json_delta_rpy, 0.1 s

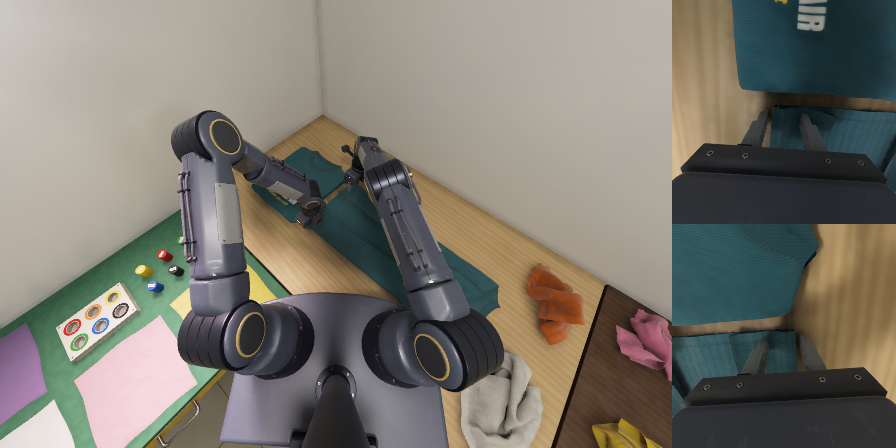R 669 -38 776, 5 14 -99, 77 -64 -5, 44. L 477 121 776, 12 7 -99, 77 -64 5, 46. Base. Head 3 60. Camera 39 4 1544, 49 3 -87, 5 -100 0

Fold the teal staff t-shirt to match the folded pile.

{"right": {"position": {"x": -0.7, "y": 0.1, "z": -0.9}}, "left": {"position": {"x": -0.1, "y": -0.2, "z": -0.8}, "rotation": {"roll": -0.2, "pitch": -0.1, "yaw": 0.0}, "grip": 0.39}}
